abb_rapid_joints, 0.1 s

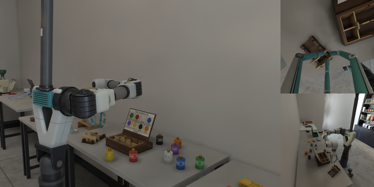R joints 98 2 -94 74 -86 87 43, 510 167 117, 1 1 -100, -87 -49 -1, 22, tips 0 -17 199, 15 9 200, -15 8 200. Torso joints 310. Base. Camera -657 -987 610, 81 56 -16, 57 -82 1
MoveAbsJ [97.8,1.7,-93.7,73.7,-85.7,87.2,42.7], vmax, fine, tool0;
g_MoveTo 21.9;
Set_thumb [0.0,-17.3,199.3];
Set_index [14.9,8.7,199.8];
Set_middle [-15.2,8.5,199.9];
Set_torso [309.6];
Set_base [0.0,0.0,0.0];

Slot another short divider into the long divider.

MoveAbsJ [97.9,-3.1,-93.7,69.3,-85.3,87.3,53.7], vmax, fine, tool0;
Set_thumb [0.0,-17.2,200.0];
Set_index [15.0,8.9,199.8];
Set_middle [-15.1,8.8,200.1];
Set_base [0.0,-0.1,0.0];
